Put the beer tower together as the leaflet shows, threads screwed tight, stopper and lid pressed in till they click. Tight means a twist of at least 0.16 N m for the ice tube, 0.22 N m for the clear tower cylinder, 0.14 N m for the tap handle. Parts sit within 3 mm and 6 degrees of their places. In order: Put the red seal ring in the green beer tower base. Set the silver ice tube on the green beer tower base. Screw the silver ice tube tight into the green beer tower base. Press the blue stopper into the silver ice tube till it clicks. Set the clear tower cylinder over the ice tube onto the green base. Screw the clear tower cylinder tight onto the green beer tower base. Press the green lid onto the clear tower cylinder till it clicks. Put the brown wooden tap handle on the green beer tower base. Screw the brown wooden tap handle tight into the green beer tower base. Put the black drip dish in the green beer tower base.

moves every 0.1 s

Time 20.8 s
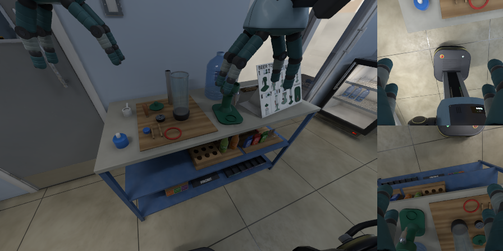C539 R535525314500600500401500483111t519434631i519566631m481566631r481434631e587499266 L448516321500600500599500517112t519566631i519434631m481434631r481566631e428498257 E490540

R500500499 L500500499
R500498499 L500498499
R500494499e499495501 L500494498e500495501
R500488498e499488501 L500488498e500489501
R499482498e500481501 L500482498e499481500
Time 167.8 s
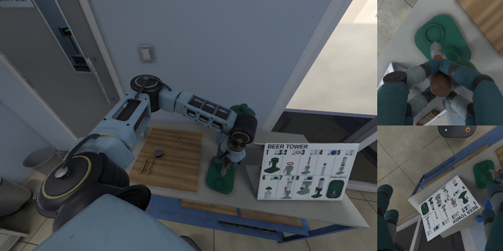C541 R588524255500600500425500567111t519434631i519566631m481566631r481434631e584498184 L542617322505599515453489588000t519504630i519494630m481494631r481503630e469549339 E541542

L499499500504570510500r500469476
L499499500504570510500
L499499499504571510500e501495499
L499500499504570510500
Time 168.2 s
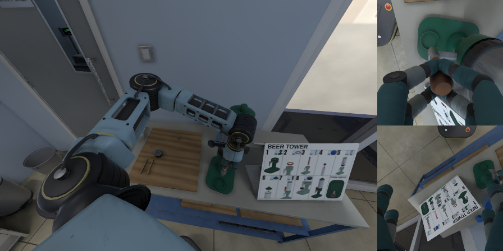C541 R588524255500600500425500567111t519434631i519566631m481566631r481434631e584498184 L542617322505599515524484596000t519504630i519494630m481494630r481503630e469548339 E541542

L499500499505571510500
L499500500505571511500
L499499500504558509500
L499500500502536506500
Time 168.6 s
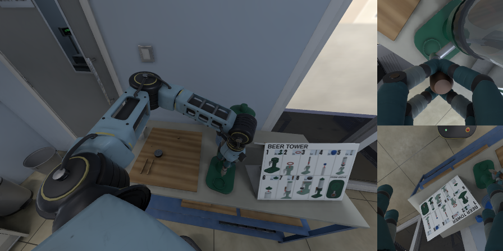C541 R588524255500600500425500567111t519434631i519566631m481566631r481434631e584498184 L542617322506599515587487548000t519503629i519494630m481494630r481503630e469547339 E541542

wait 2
Lt500481488i500530479m500530479r500471479
Lt500480488i500531478m500531478r500470478
Lt500479487i500532477m500532477r500469477
Lt499486492i500524485m500524485r500478485
L499499500500496499500t499501498i500506495m500506495r500497496
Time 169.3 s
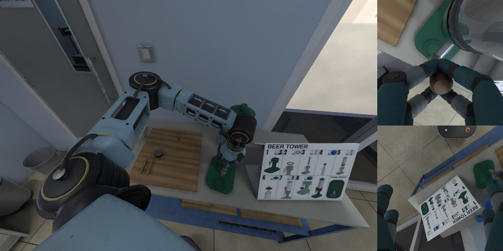C541 R588524255500600500425500567111t519434631i519566631m481566631r481434631e584498184 L542617322506599515593489536000t519504629i519494630m481494630r481503630e469547339 E541542

L499499500499477496500t499511501i500492500m500492500r500511501e502496499
L499500500498455493500t500512502i500490501m500490501r500512502
L499499499497438491500t500509502i500490502r500511502
L499500499496432490500i500493501m500493501r500508501
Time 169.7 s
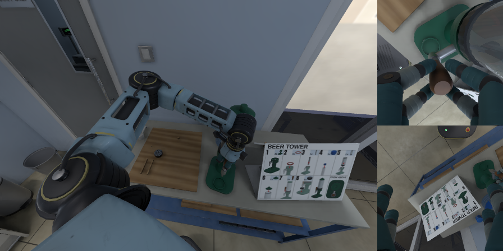C541 R588524255500600500425500567111t519434631i519566631m481566631r481434631e584498184 L542617322506599515570485570012t518515631i519486631m481486631r481514631e468547339 E541542

L500499499496431490500i500497500m500497500r500503500
L499500499496430490500t500495500i500505500m500505500r500495500
L499499499496430490500i500505500m500505500r500495500e502503500
L499500499496430490500t500495500
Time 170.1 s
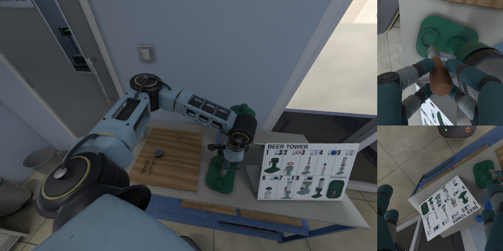C541 R588524255500600500425500567111t519434631i519566631m481566631r481434631e584498184 L542617322505599515495485599009t518512631i519487631m481487631r481513631e469549339 E541542

L499499499496430490500t500495500i500505500m500505500r500495500
L499500499496434490500t500495500i500505500m500505500r500495500
L499500500497453493500t500495500i500505500m500505500r500495500
L500500500498474496500t500500499i500505500m500501500r500495500
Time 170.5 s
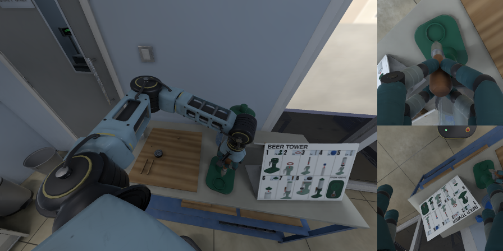C541 R588525255500600500425500567111t519434631i519566631m481566631r481434631e584498184 L542618322505599514427494568000t519507632i519492631m481491631r481509631e468550339 E541542

Lt500498499i500501499m500502499r500499499
L500499499500501500500t500489495i500515493m500516493r500486493e503497499
L500500499502523503500t500480490i500526484m500528484r500474484e503496499
L499499499503545507500r500475485
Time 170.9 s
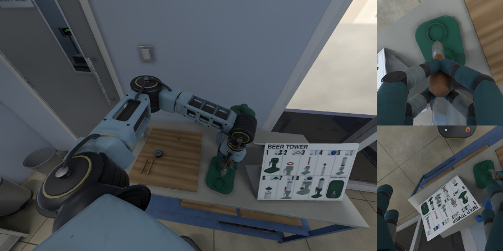C541 R588525255500600500425500567111t519434631i519566631m481566631r481434631e584498184 L542618322505599514426494567000t519505630i519494630m481494630r481506630e469550339 E541542

L499499499504562509500t499482490i500526483m500526483r500475484
L499499499504568510500t499481488i500529480m500528481r500472481
L499499499504570510500t499479487i500532477m500531478r500469478e502495499
L499499499504570510500t499478486i500533476m500531477r500468477
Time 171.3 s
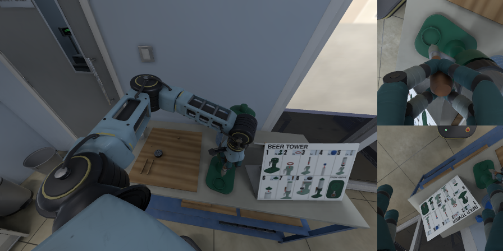C541 R588524255500600500425500567111t519434631i519566631m481566631r481434631e584498184 L542617322505599515493485599000t519504630i519494630m481495630r481505630e469549339 E541542

L499499499504571510500m500531476r500468476
L499499499504571510500
L499499500505571510500e501495499
L499500500505567510500m500530477r500468477
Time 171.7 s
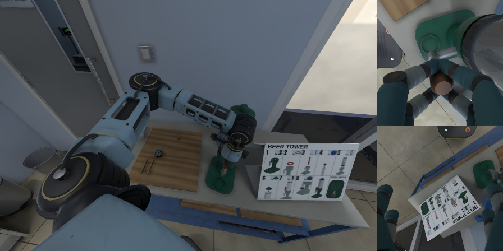C541 R588524255500600500425500567111t519434631i519566631m481566631r481434631e584498184 L542617322506599515561485577000t519504630i519494630m481496630r481505630e468547339 E541542

L499500499504547507500t499486491i500524484m500522485r500477485
L499500499502521504500t500501498i500506495m500504496r500495496
L499500500499485498500t500511501i500492500m500490501r500509500
L500500500497457494500t500512502i500491501m500488502r500510501
